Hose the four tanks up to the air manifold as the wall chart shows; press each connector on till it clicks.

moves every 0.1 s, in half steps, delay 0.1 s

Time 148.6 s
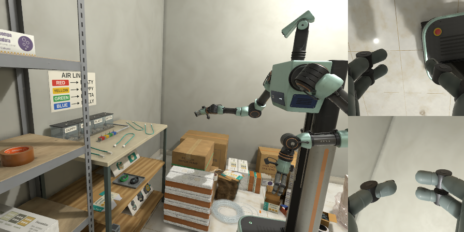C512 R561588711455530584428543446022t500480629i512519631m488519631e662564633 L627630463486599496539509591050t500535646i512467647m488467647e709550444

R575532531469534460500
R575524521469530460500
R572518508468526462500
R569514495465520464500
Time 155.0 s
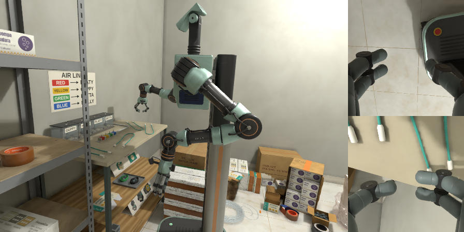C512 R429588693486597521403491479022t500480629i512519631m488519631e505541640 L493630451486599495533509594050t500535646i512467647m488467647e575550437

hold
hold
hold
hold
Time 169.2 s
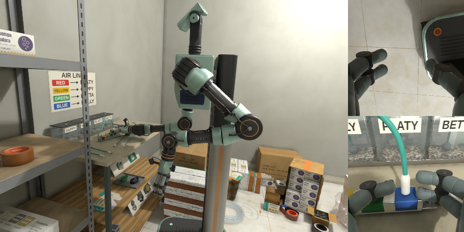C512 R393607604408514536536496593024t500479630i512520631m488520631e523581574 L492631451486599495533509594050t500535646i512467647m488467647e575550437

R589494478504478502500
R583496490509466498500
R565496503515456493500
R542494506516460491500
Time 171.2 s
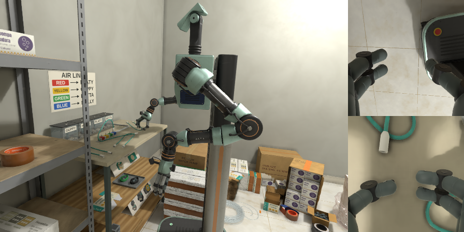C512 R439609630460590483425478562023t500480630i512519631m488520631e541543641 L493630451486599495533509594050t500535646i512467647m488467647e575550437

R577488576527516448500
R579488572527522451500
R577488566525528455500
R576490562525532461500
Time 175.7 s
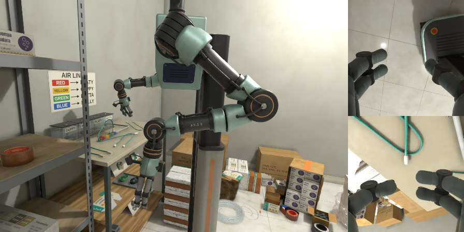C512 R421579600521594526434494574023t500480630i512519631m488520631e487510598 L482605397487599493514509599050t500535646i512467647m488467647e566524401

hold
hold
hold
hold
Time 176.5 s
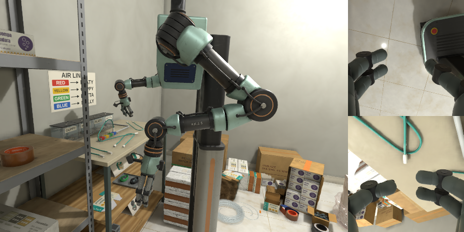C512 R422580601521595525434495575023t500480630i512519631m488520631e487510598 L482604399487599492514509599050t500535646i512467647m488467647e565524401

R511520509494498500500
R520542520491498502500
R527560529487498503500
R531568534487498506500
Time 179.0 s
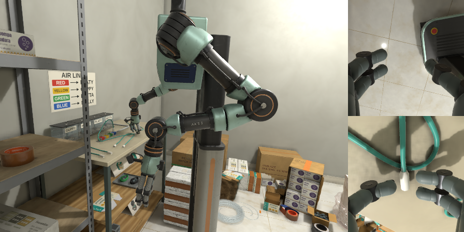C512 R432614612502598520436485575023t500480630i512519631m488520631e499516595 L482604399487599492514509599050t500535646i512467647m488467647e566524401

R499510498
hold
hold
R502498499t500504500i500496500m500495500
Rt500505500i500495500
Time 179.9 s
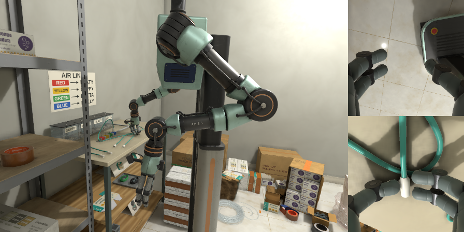C512 R432616612502598520436485575012t500485630i512514631m488514631e499519593 L482604399487599492514509599050t500535646i512467647m488467647e566524401

Rt500504500i500495500m500495500
Rt500499500i500495500m500499500
Rt500504497i500496498m500496498
Rt500513491i500490493m500489493
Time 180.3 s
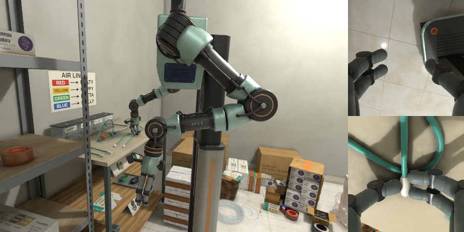C512 R432616612502598520436485575007t500486631i512510631m488510632e499519593 L482604399487599492514509599050t500535646i512467647m488467647e566524401

Rt500520485i500485489m500484489
Rt500521484i500483488m500482488
hold
hold
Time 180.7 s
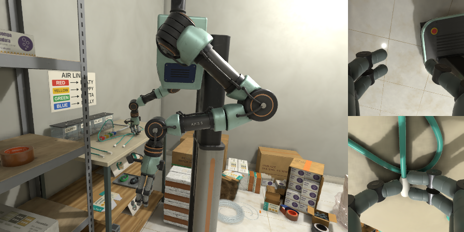C512 R432616612502598520436485575005t500487630i512509631m488510631e499519593 L482604399487599492514509599050t500535646i512467647m488467647e566524401

R493468501498506494500t500521484
R486438502494516490500
R466418497488524495500
R447412487483530501500
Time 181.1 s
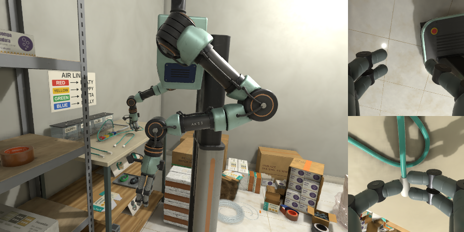C512 R430607613507598516442491581005t500487630i512509631m488510631e497515596 L482604399487599492514510599050t500535646i512467647m488467647e566524401

R430424470475530511500
R422442453470528520500
R415454446468524530500
R413460443467520535500
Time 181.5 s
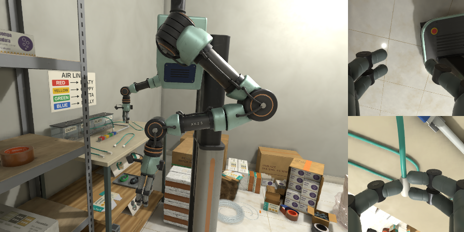C512 R413592605498600496461503592005t500487630i512509631m488510631e489507600 L482604399487599492514510599050t500535646i512467647m488467647e566524401

R410464442468514540500
R409466441468512545500
R409468441470512551500
R414472441473512554500
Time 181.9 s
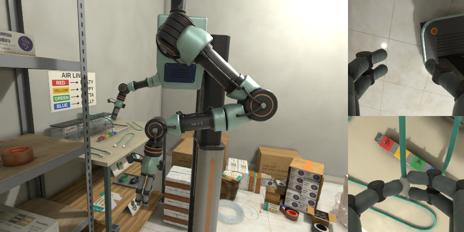C512 R393585592466591474469515594005t500488630i512509631m488510631e488507600 L482604399487599492514509599050t500535646i512467647m488467647e566524401

R417474439473516562500
R426478442477520563500
R435480447483526564500
R447482458488530560500
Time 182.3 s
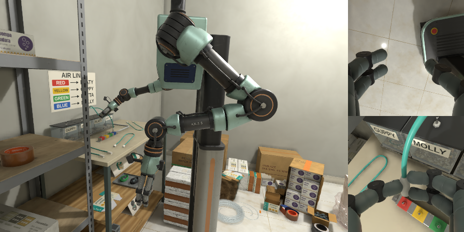C512 R374579579428561467474520594005t500488630i512509631m488510631e491515596 L482604399487599492514510599050t500535646i512467647m488467647e566524401

R460486468494532552500
R471486478498532541500
R481490487501524526500
R492496494502516514500
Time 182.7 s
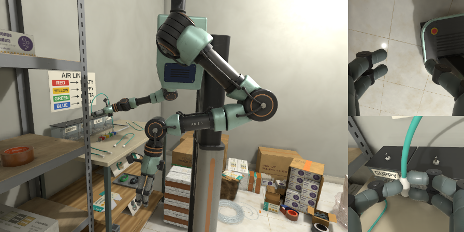C512 R365575574406530485489517598005t500488630i512509631m488510631e495531584 L482604398487599492514509599050t500535646i512467647m488467647e566524401

R496494495502510509500
R496494495501508507500
R496496498501510507500
R496498498502510506500
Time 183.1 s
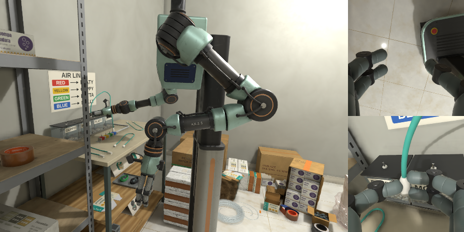C512 R363574574403524493496516599005t500488630i512509631m488510631e496535579 L482604399487599492514509599050t500535646i512467647m488467647e566524401

R495494497502512506500
R489492496503524510500
R482490500506536513500
R474492506510550512500
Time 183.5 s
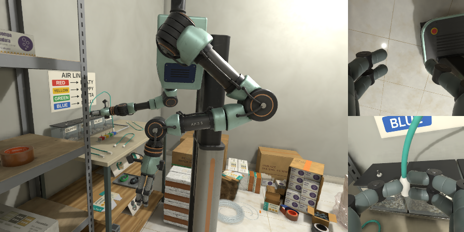C512 R361573574402517507510514598005t500488630i512509631m488510631e495540573 L482604399487599492514510599050t500535646i512467647m488467647e566524401

R465496514512556508500
R449504527512554495500
R436508536510546487500
R439510536505532488500
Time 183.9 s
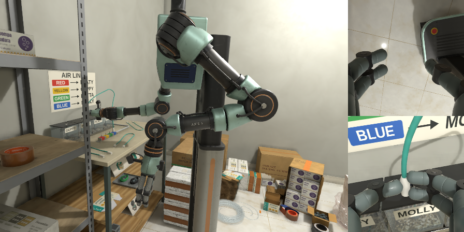C512 R352573580412513546547506588005t500488630i512509631m488510631e484550554 L482604398487599492514509599050t500535646i512467647m488467647e566524401

R449510532501518489500
R468506524501508492500
R480500514500504494500
R492498506
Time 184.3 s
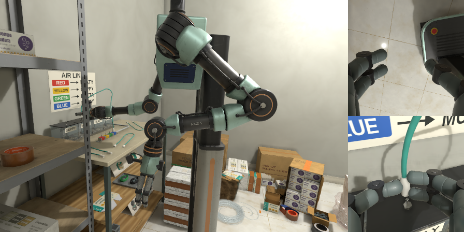C512 R342575586420518557558500582005t500488630i512509631m488510631e467548549 L482604398487599492514509599050t500535646i512467647m488467647e566524401

hold
hold
hold
hold
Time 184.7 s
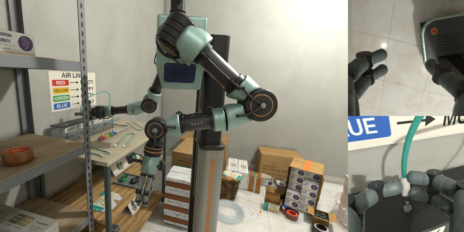C512 R341575587420519557558500582005t500488630i512509631m488510631e466547548 L482604398487599492514509599050t500535646i512467647m488467647e566524401

hold
R503498500
hold
R503498500
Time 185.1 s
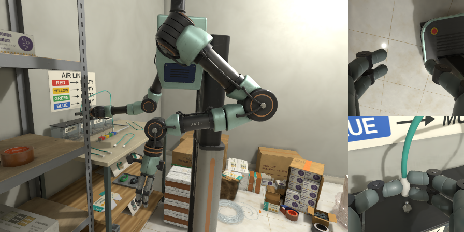C512 R341575587420519557558500582005t500488630i512509631m488510631e466547549 L482604398487599492514509599050t500535646i512467647m488467647e566524401

hold
hold
hold
R502500499499500498500
R503504497
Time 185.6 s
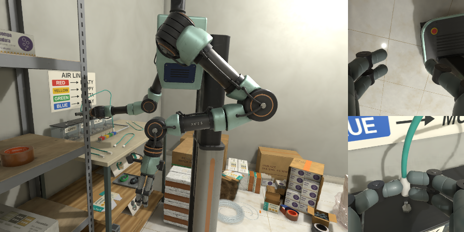C512 R341575587420519557558500582005t500488630i512509631m488510631e466547549 L482604398487599492514509599050t500535646i512467647m488467647e566524401

R504506499497500500500
R506510498496500498500
R503510497
R503510497
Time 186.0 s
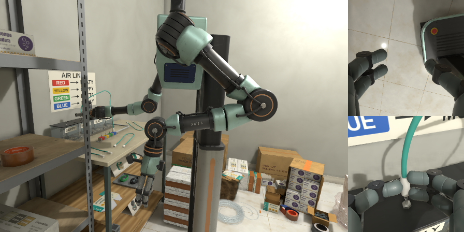C512 R342577587420521556558501582005t500488630i512509631m488510631e466547549 L482604398487599492514509599050t500535646i512467647m488467647e566524401

R502510499
R502510499
R502508499
R503508500
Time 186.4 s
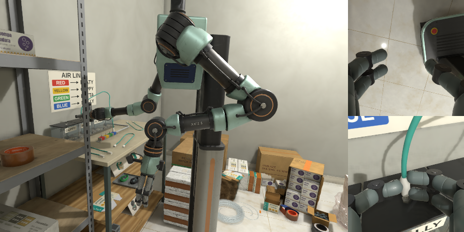C512 R342580587420521556558501582005t500488630i512509631m488510631e465547548 L482604398487599492514509599050t500535646i512467647m488467647e566524401

hold
hold
hold
hold
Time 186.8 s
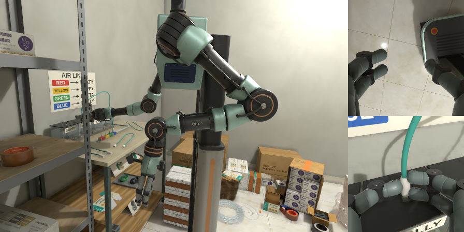C512 R342580587420521556558501582005t500488630i512509631m488510631e465547548 L482604398487599492514509599050t500535646i512467647m488467647e566524401

hold
R502510499
R502516499
R503520500
R503524500
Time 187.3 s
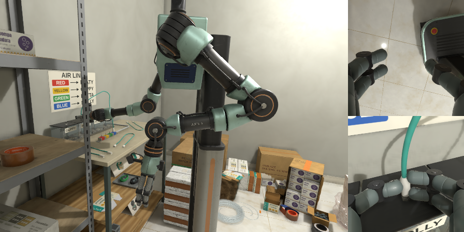C512 R342581587420521556558501582005t500488630i512509631m488510631e465547547 L482604398487599492514509599050t500535646i512467647m488467647e566524401

R503528500
R504532499
R504526499
hold
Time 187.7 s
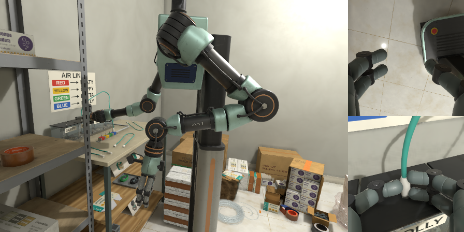C512 R342583587420520556558501582005t500488630i512509631m488510631e464547547 L482604398487599493514509599050t500535646i512467647m488467647e565524401

R503520500
R503512500
R503508500
R503504500
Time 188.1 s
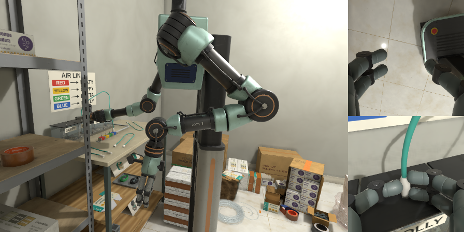C512 R342583587420521556558501582005t500488630i512509631m488510631e464547547 L482604398487599493514509599050t500535646i512467647m488467647e565524401

hold
hold
R503500497
R502496499
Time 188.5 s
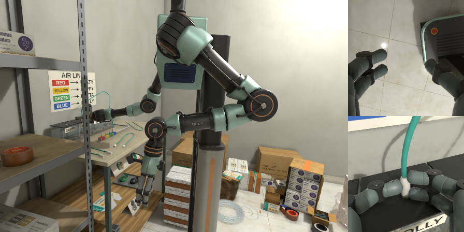C512 R342583587420521556558501582005t500488630i512509631m488510631e464547547 L482604398487599492514509599050t500535646i512467647m488467647e566524401

hold
R503498500m500481488
Rt500515489i500488492m500487491
Rt500503496i500500497m500499497
Rt500493500i500509499m500508499
Rt500491500i500510499m500509499
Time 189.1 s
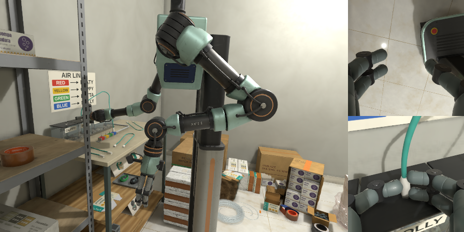C512 R342583587420521556558501582005t500488630i512509631m488510631e465547547 L482604398487599492514509599050t500535646i512467647m488467647e566524401

Rt500491501i500510501m500509501
Rt500496500i500504501m500504501
R502498499
Rt500501500
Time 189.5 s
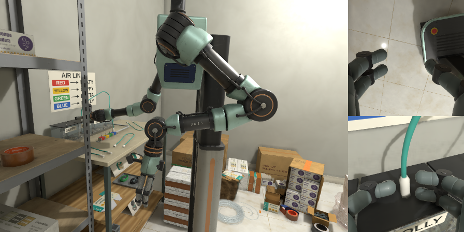C512 R342583587420521556558501582024t500479629i512519631m488519631e465547547 L482604398487599492514509599050t500535646i512467647m488467647e566524401

hold
hold
R517496489
R535494476
R560492460501502502500
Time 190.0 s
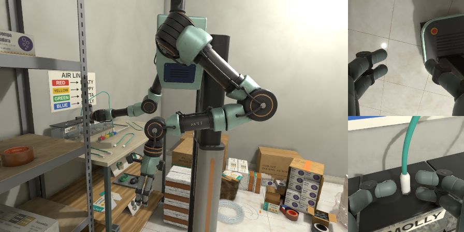C512 R344583585420522556558501582023t500480629i512519631m488519631e466548547 L482604398487599492514509599050t500535646i512467647m488467647e566524401

R580490443
R592490436497502503500
R595488433493500504500
R591490434497496503500
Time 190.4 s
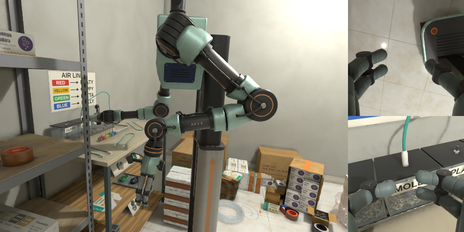C512 R362581573421522557559503581023t500480629i512519631m488519631e484553543 L482604398487599492514509599050t500535646i512467647m488467647e565524401

R584492435504492499500
R563496450525484492500
R544500468545476485500
R530502483558474482500
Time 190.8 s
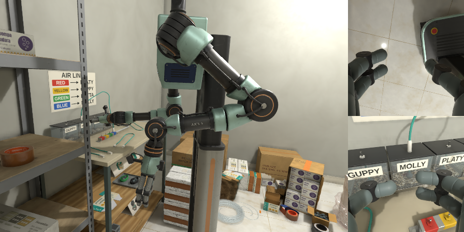C512 R378579560416519552551491586023t500480629i512519631m488519631e503554537 L482604398487599492514509599050t500535646i512467647m488467647e565524401

R519500492563476481500
R515500496563478481500
R513498497563478481500
R510496497564478483500
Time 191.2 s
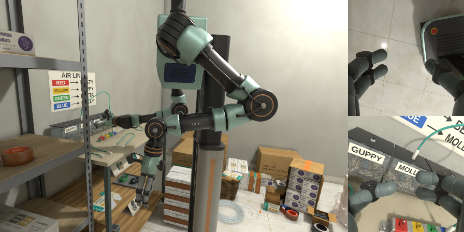C512 R382579558410510543531445578023t500480629i512519631m488519631e510552539 L482604398487599492514509599050t500535646i512467647m488467647e565524401

R509496495565480484500
R506496495564480486500
R506496495565480484500
R506498495564482486500
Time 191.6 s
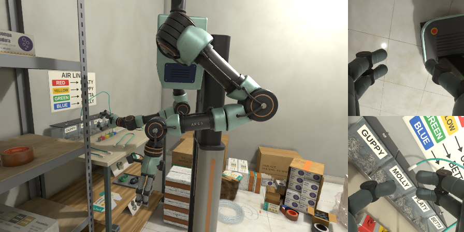C512 R384578557405503531512411545023t500480629i512519631m488519631e514550544 L482604398487599492514509599050t500535646i512467647m488467647e566524401

R505498493566482489500
R505498493565482490500
R505496493565482490500
R502496493566480492500
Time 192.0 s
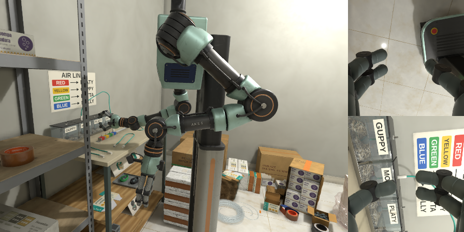C512 R385578555402500518500400497023t500480629i512519631m488519631e515548550 L482604398487599492514509599050t500535646i512467647m488467647e566524401

R502498493566480492500
R503500495565484493500
R503500495567482496500
R502500493567482499500
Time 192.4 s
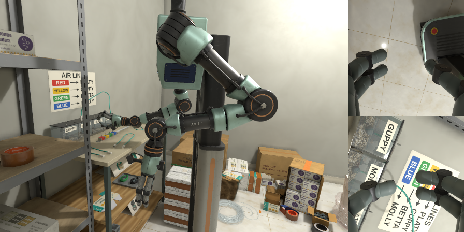C512 R386578553400500504498415447023t500480629i512519631m488519631e516546556 L482604398487599492514509599050t500535646i512467647m488467647e566524401

R502500493566482497500
R503500495566482497500
R503500495565482500500
R503502495567482502500
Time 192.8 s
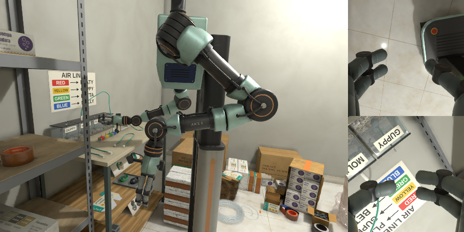C512 R386578552401503490507452413023t500480629i512519631m488519631e516543563 L482604398487599492514509599050t500535646i512467647m488467647e566524401

R502502496565482503500
R502500499566482504500
R502500499565482506500
R502500499566480507500
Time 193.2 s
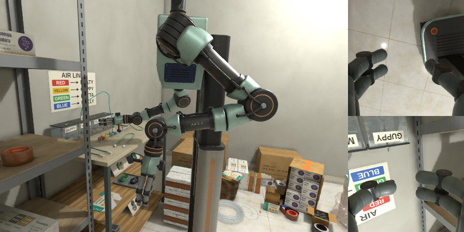C512 R387579551402509480521501402023t500480629i512519631m488519631e515540569 L482604398487599492514509599050t500535646i512467647m488467647e566524401

R502500499566480507500
R502500499565480508500
R502498499564478511500
R500498500566478513500
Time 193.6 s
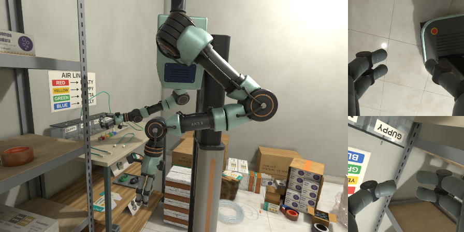C512 R387580550406515471533549419023t500480629i512519631m488519631e513536574 L482604398487599492514509599050t500535646i512467647m488467647e566524401

R501498502563478513500
R501498502564476514500
R502498499564476514500
R502496499563476515500
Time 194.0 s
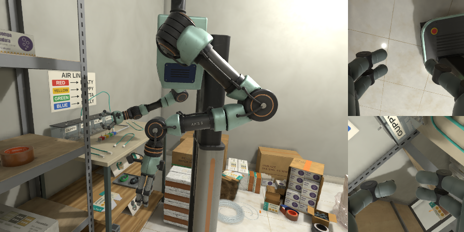C512 R387580551410522463537584460023t500480629i512519631m488519631e511532580 L482604398487599492514509599050t500535646i512467647m488467647e566524401

R502496499561474517500
R500496497562472518500
R500494497561472519500
R502494496557470518500
